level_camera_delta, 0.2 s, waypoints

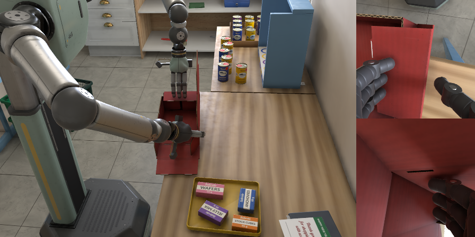R 14 805 1024, 47 58 66, -87 18 46, 50, tips 0 -38 145, 23 25 143, 0 30 147, -23 30 147. L -31 754 1255, -2 98 -22, 5 22 97, 62, tips 0 34 145, 23 -36 147, 0 -46 148, -23 -48 147. Base. Camera 1642, -3 58 81, 100 5 0

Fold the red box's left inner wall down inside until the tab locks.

R500516495499501501497t500503500i500505503m500500500r500500500 L501506491482500501495t500501500i500495500m500506499r500504500 B500500500
